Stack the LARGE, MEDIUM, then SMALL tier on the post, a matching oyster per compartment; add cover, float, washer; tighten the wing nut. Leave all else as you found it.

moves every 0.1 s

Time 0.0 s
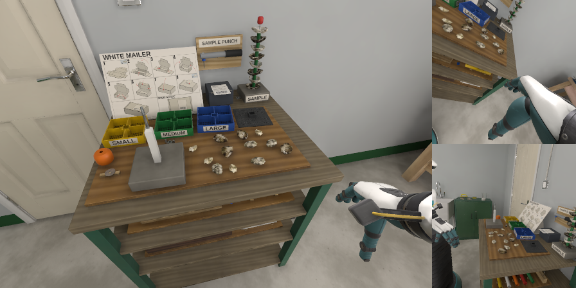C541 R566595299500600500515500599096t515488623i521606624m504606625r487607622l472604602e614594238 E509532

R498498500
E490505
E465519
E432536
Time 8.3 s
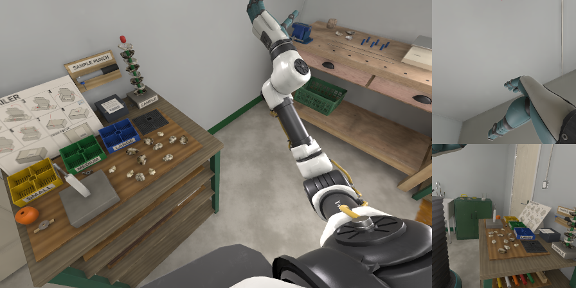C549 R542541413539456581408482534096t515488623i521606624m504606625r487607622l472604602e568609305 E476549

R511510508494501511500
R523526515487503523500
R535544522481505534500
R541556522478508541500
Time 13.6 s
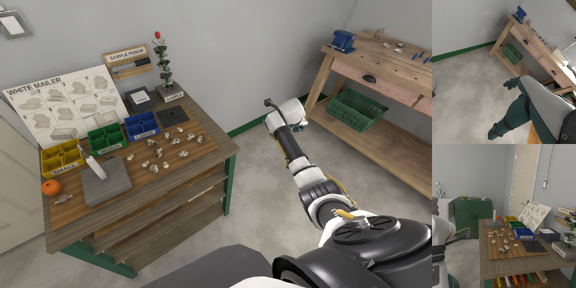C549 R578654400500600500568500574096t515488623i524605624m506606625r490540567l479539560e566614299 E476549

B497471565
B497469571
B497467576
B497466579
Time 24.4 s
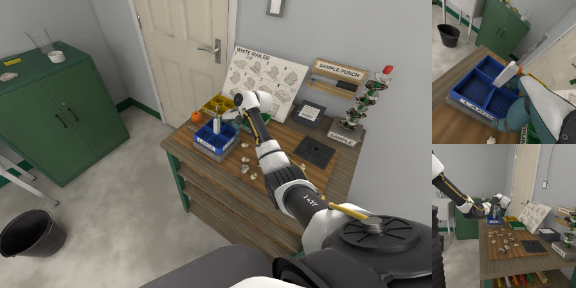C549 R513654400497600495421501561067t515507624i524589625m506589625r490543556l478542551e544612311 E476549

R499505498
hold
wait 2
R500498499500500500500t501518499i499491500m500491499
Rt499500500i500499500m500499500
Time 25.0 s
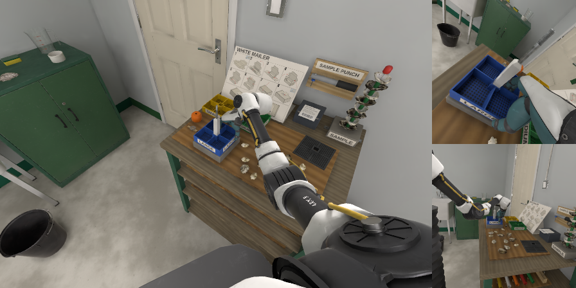C549 R513655400497600495421501561068t515506624i524589625m506589625r490543556l478542551e544612311 E476549

Rt500498500i500502500m500502500
Rt500496500i500504500m500504500
Rt500492500i500507500m500508500r500499502l500499501
Rt500494500m500506500r500496504l501497503
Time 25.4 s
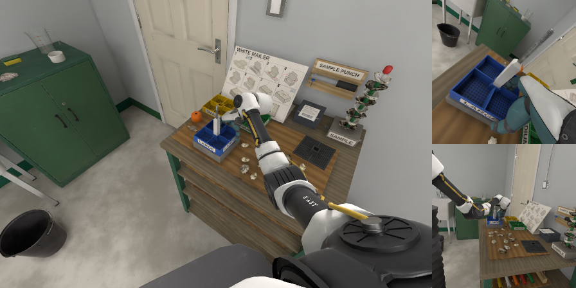C549 R513655400497600495421501561081t515499624i524595625m506595625r490543557l478542551e544612311 E476549

Rt500498500i500501500m500501500r500499505l501498506
Rt500502500i500497500m500497500r500499503l500499504
Rr500501505l500500502
Rl500500502
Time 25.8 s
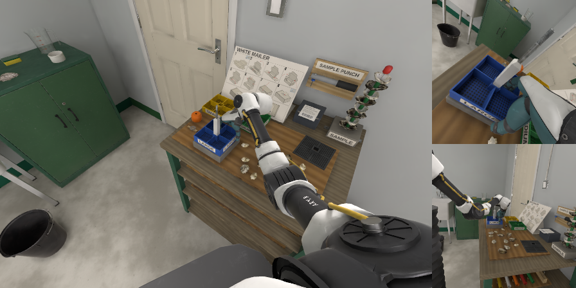C549 R513655400497600495421501561079t515500624i524593625m506594625r490541562l478540556e544612311 E476549

hold
R499497498r500500502
R499491498l500500502
R499481498r500499501
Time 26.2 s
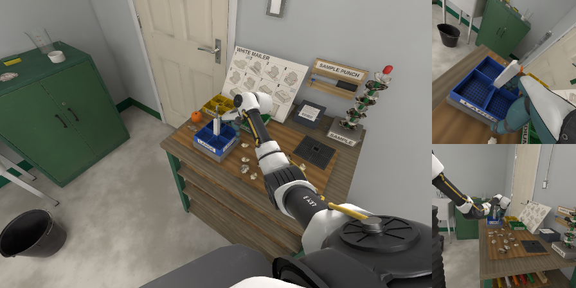C549 R513653400497600495421501561078t515500624i524593625m506593625r490541565l478540558e544612311 E476549

R500474499r500499501
R500472499
R500478499l501499501
R499486499
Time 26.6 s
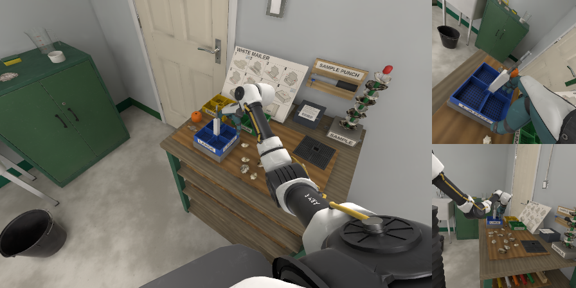C549 R513645400497600495421501561078t515500624i524593625m506593625r490540566l478539560e545611312 E476549

R499494499
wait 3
Ri499501500m500499500
Rt500497500i498504500m499488499
Rt500493500i495508500m499462482
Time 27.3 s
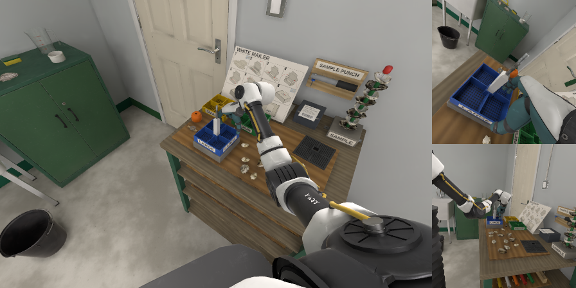C549 R513644400497600495421501561078t515499624i523595625m506591625r490540566l479539560e545610312 E476549

Rt500490499i493510499m500455463
Rt501491499i494508499m501467456
Rm501486471
hold
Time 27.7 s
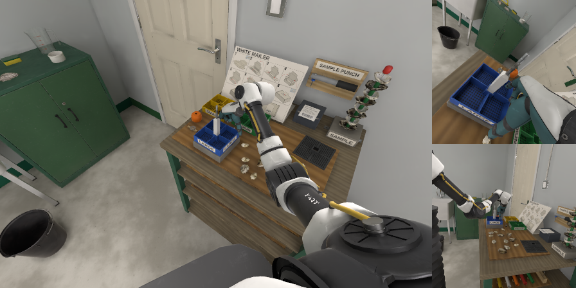C549 R513644400497600495421501561072t515488623i516605624m506545581r490540566l479539560e545610312 E476549

Rm500498493
Rm500500495
R506498495500501500500t499511501i499488501
R517497488501504499500
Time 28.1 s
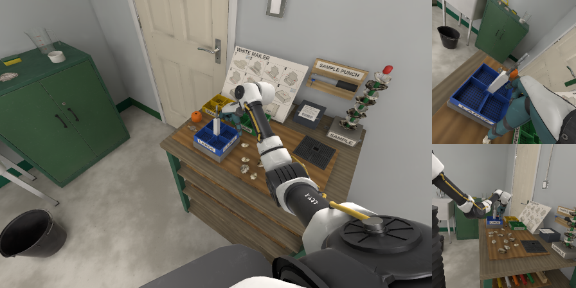C549 R513644400497600495421501561068t515490624i515602625m506544575r490540566l479539560e546611312 E476549

R533497478501509499500t500508501i500492501
R547499469502516499500t500505500i500497500
R553502464502520499500t500505500i500497500
R552507461501522498500t501515501i501486501m500500498r500500498l500501498
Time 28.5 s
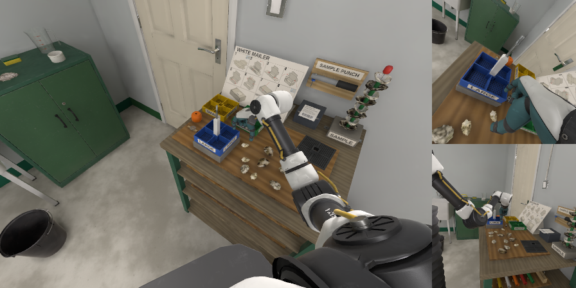C549 R529644390498600498433500574052t515500624i515591626m506544574r490540566l479539560e565616299 E476549

R547512461501521497500t500506500i500496500m500500499r499500500l500500499
R543518462500519497500t500498500i500503500m500499500r500500501l501500500
R537520465500513498500i500508499m500500501r500500501l500500501
R529520470499507499500i500505499
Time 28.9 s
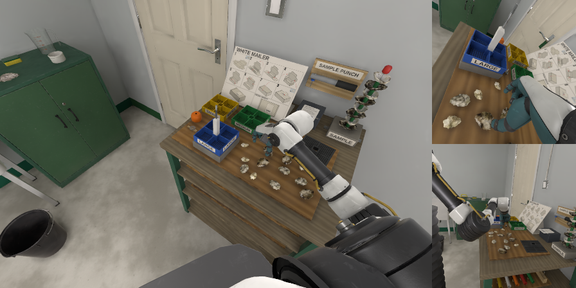C549 R546651376501600499453501588048t515504625i515590626m506543574r490540566l479539559e589611282 E476549

R519516478
R509508489
hold
hold
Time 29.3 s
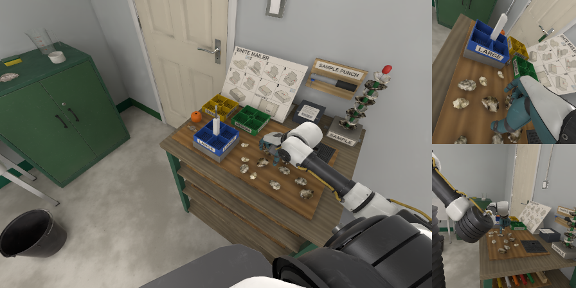C549 R551655371501600499455502589051t515502625i515591625m506544574r490540566l478539560e597605277 E476549

hold
hold
hold
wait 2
R499500501
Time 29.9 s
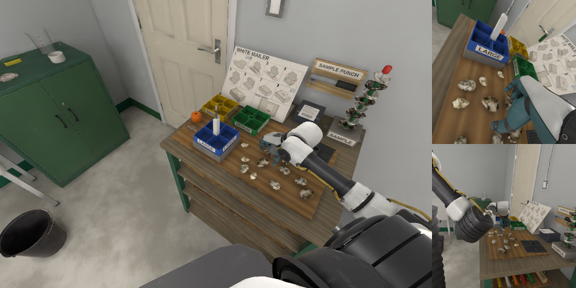C549 R552655371501600498455502589051t515502625i515591625m506544574r490540566l478539560e597605277 E476549

hold
hold
hold
R495504499t500504500i500494500
R491510499500501500500
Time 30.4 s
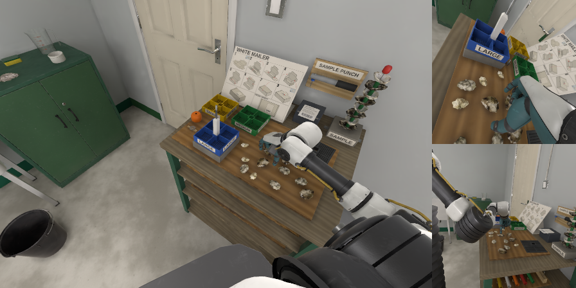C549 R551656371501600498455502589049t515503625i515590625m506544574r490540566l478539560e596607277 E476549

R489517499t500504500i500494500
R491519500t500504500i500494500
R495519500i500494500
R498516500t500503500i500495500
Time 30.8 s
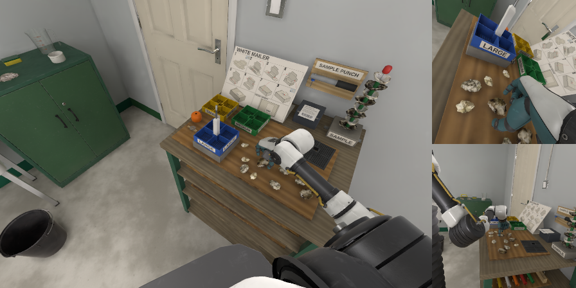C549 R548663371501600498456502590040t515508625i515582625m506544574r490540566l478539560e588614276 E476549

R499510499t500503500i500495500
R499503499t500503500i500495500
Rt500503500i500495500
Rt500504500i500496500
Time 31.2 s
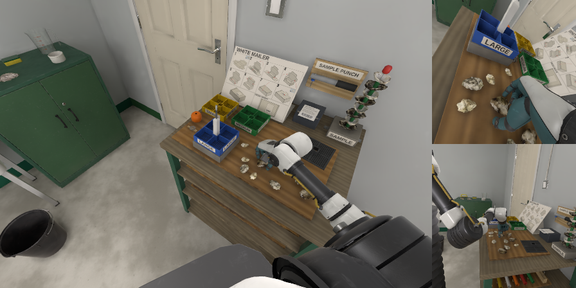C549 R548666371501600498456502590034t515511625i515576625m506544574r490540566l478539560e586616275 E476549

Rt500504500i500496500
Rt500504500i500496500
Rt500504500i499496500
Rt500505500i499496500
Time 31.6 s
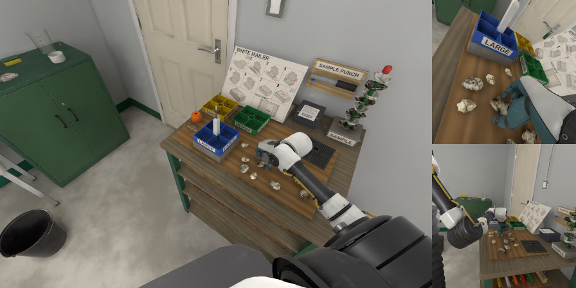C549 R548666371501600498456502590027t515515625i515572625m506544574r490540566l478539560e586616275 E476549

Rt500505500i500496500
Rt500505500i500495500
Rt500502500i500498500
Rt501506499i501494499m500500499r500500499l501500499
Rt501510498i502490497m500500497r500500497l501500497
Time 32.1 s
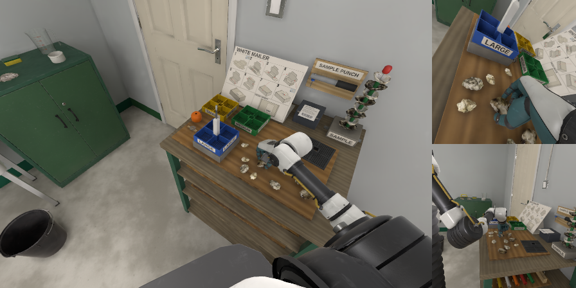C549 R548666371501600498456502590023t515518625i515570626m506544574r490540566l478539560e586616275 E476549

Rt501512498i502488497
Rt500513498i501488497m500500497r500500497
R499493500m500500497r500500497l501500498
R498482501501501500500m500500497l501500498
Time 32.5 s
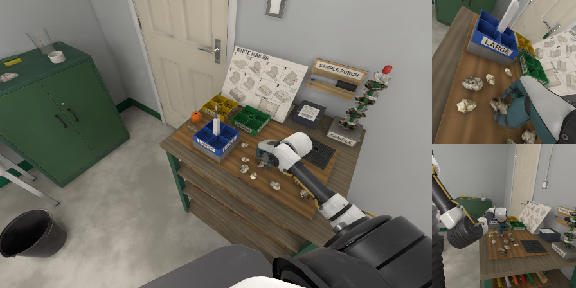C549 R548665371501600498456502590021t515519625i515568625m506544570r490540562l479539556e587616275 E476549

R491471505501503500500m500500497r500500497l500500498
R479464512500506500500t501513498m500500497r500500497l500500498
R466462519500510500500
R459464525501513500500m500500497r500501497l500501498
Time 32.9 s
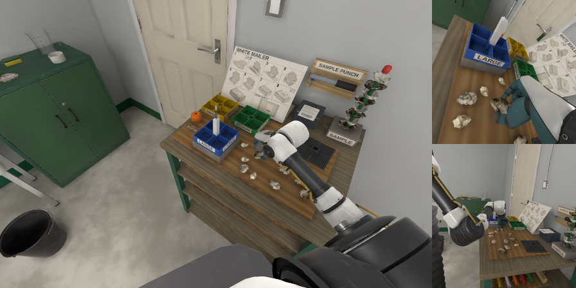C549 R542654375500600499462501593021t515520625i515568625m506544566r490540559l479539554e581618280 E476549

R456469529501514500500
R456476532500515500500
R456483536499514499500m500501498r499501499l500501499
R458489538499512499500
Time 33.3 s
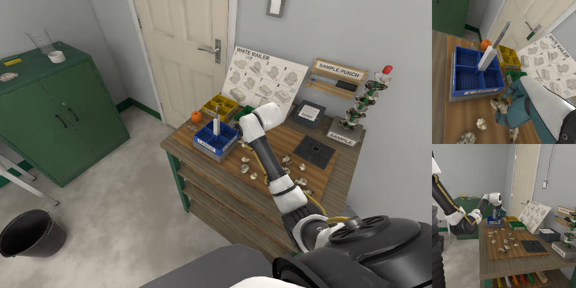C549 R526644387500600499481501598021t515520625i515568625m506544564r490541557l479541552e551624292 E476549

R462495536500508499500
R470500531r500502499l500501499
R480501522
R491500511
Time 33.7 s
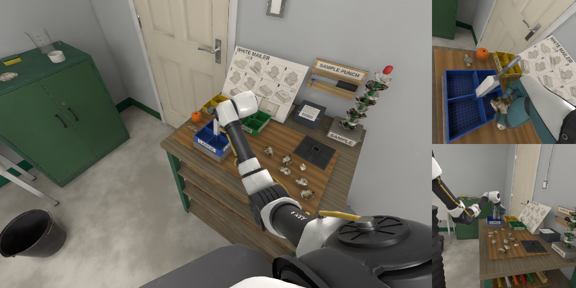C549 R514644399500600498488502599022t515520625i515568625m506545563r490543556l478542551e534619301 E476549

hold
hold
R499498498
hold
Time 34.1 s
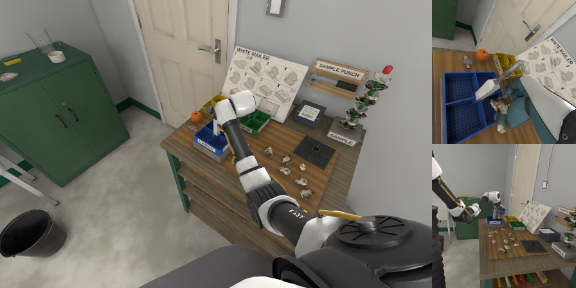C549 R514644400501600499488502599022t515520625i515568625m506545563r490543556l478542551e532619302 E476549

hold
hold
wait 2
R501497498
hold
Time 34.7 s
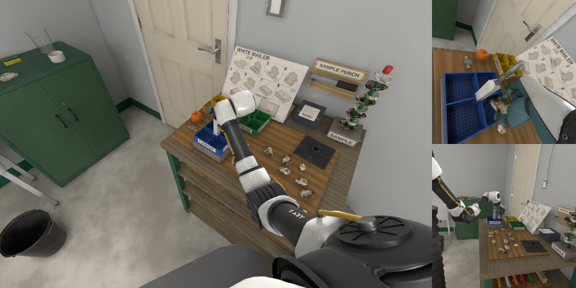C549 R514644400500600499488501599022t515520625i515568625m506545563r490543556l478542551e532619302 E476549

hold
hold
R499503497
R498508496
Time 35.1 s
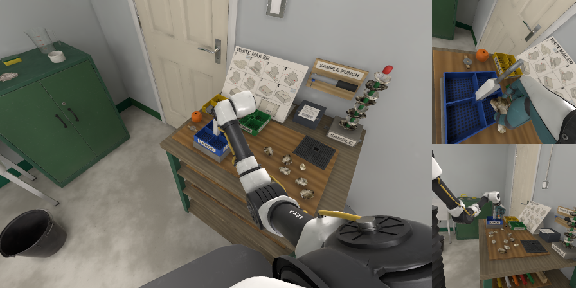C549 R514645400500600499488501599022t515520625i515568625m506545563r490543556l478542551e533619302 E476549

R498513496
R498514497
R499514498
R499513498
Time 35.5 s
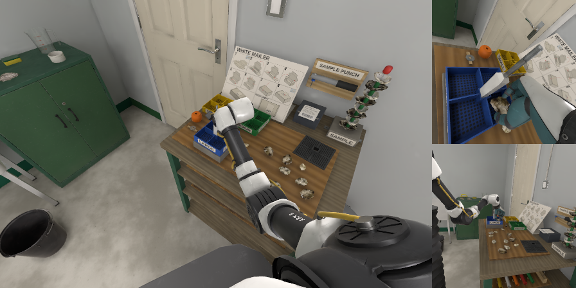C549 R513650399501600498488502599022t515520625i515568625m506545563r490543556l478542551e533621300 E476549

R500511499
R500509498500501500500
R500505499
hold
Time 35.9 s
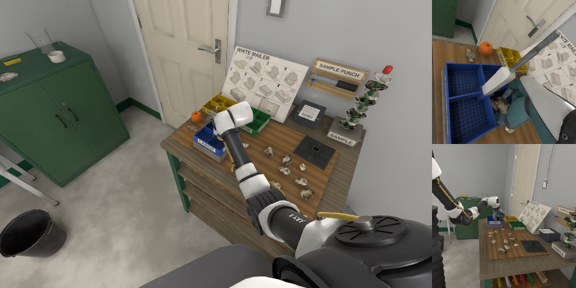C549 R513654399500600499489502599022t516520625i515568625m506545563r490543556l478542551e533621299 E476549

hold
R499499498
hold
Rt500506499i501494499
Rt499500500i500499500
Rt500498500i500502500
Rt500497500i500502500
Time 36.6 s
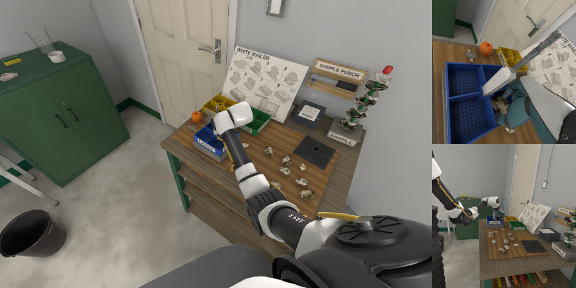C549 R513654399500600498489502599024t516519625i515570625m506545563r490543556l478542551e532621299 E476549

hold
hold
R500498498
R500497499
